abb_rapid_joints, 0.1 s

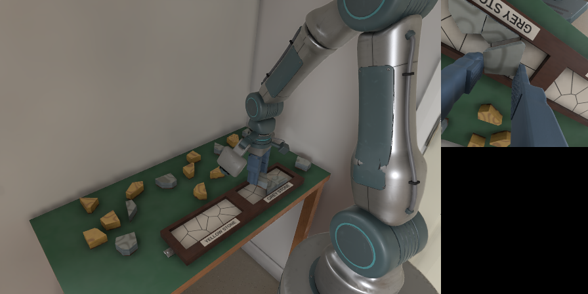R joints 29 14 133 0 34 -28, 360 -182 67, 0 0 -100, 2 100 0, 42. Torso joints 74. Base. Camera 98 477 643, 42 -72 -55, -84 -53 5
MoveAbsJ [28.8,13.5,132.5,0.0,34.0,-27.7], vmax, fine, tool0;
g_MoveTo 41.9;
Set_torso [73.8];
Set_base [0.0,0.0,0.0];

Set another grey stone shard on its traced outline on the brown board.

MoveAbsJ [28.8,13.8,132.5,0.0,33.7,-27.9], vmax, fine, tool0;
g_MoveTo 35.2;
Set_base [0.0,0.1,0.0];
